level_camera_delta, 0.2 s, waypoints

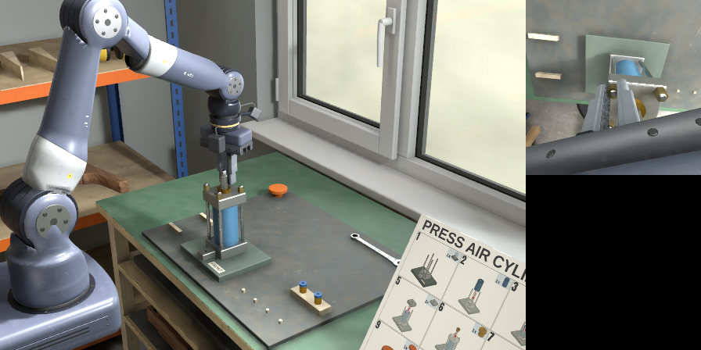R -92 630 1422, 0 100 0, 84 0 -55, 12. Base. Camera 826, -1 40 92, 100 2 0

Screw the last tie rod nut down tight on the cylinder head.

R500499500500503500488 B500500500
